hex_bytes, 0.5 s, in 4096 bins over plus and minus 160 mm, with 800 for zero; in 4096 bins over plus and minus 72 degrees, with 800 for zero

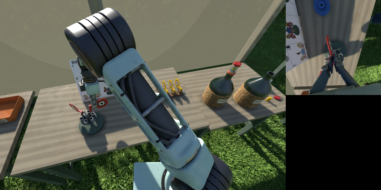R -280 596 424, -16 98 -10, 51 0 -86, 5. Base. Camera 772, 0 77 63, 100 0 0

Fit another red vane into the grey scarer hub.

82B8228678037FF810FFF800800800
